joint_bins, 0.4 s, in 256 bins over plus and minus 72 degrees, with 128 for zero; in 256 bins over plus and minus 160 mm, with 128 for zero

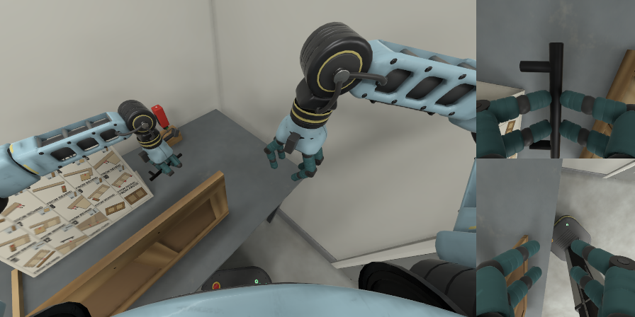R joints 110 52 -84 128 -67 99 33, 340 -149 364, 0 -1 -100, -70 -71 1, 35, tips 18 -26 131, 19 26 131, -19 26 131, -19 -26 131. L joints 83 50 -88 102 -95 88 -78, 480 205 201, 0 0 -100, -65 -76 0, 7, tips 18 11 108, 19 -12 108, -19 -12 108, -19 11 108. Torso joints 770. Base. Camera 133 -9 664, 62 -6 -78, -10 -99 0

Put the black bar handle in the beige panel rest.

128 128 128 128 128 128 127 80 128 128 128 128 128 128 128 128 128 128 128 128 128 128 128 127 128 128 128 0 128 128 128 128 128 128 128 128 128 128 128 128 128 66 200 149
